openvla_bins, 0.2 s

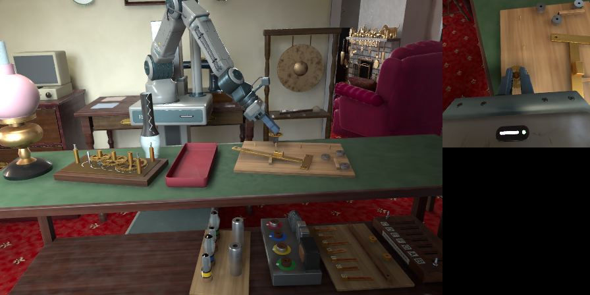R 187 -65 1141, 69 71 13, -17 34 -93, 13. Base. Camera 398, -3 -94 -33

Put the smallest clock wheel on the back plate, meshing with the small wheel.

128 111 122 128 128 128 0 128 128 128
